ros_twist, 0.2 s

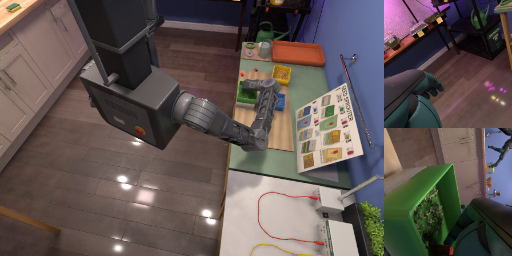R 622 -284 837, 68 21 -70, -29 96 1, 5, tips 15 32 124, 15 62 125, 7 43 71, -10 40 63. L 438 486 930, 3 -8 -100, -100 -3 -3, 96, tips 15 24 117, 21 -116 117, 4 -118 119, -13 -118 115. Base. Camera -399 -471 1775, 51 30 -81, 48 -87 -2

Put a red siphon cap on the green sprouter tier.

right_twist: {linear: {x: 0.000, y: -0.001, z: 0.007}, angular: {x: 0.00, y: 0.00, z: 0.00}}
right_gripper: {position: 0.012}
right_thumb: {thumb_x: -0.001, thumb_y: -0.023, thumb_z: 0.001}
right_index: {index_x: 0.000, index_y: 0.026, index_z: 0.001}
right_middle: {middle_x: 0.000, middle_y: 0.000, middle_z: 0.000}
right_ring: {ring_x: 0.000, ring_y: 0.000, ring_z: 0.000}
left_twist: {linear: {x: 0.000, y: 0.000, z: 0.000}, angular: {x: 0.00, y: 0.00, z: 0.00}}
left_gripper: {position: 0.096}
left_thumb: {thumb_x: 0.000, thumb_y: 0.000, thumb_z: 0.000}
left_index: {index_x: 0.000, index_y: 0.000, index_z: 0.000}
left_middle: {middle_x: 0.000, middle_y: 0.000, middle_z: 0.000}
left_ring: {ring_x: 0.000, ring_y: 0.000, ring_z: 0.000}
cmd_vel: {linear: {x: 0.000, y: 0.000}, angular: {z: 0.00}}
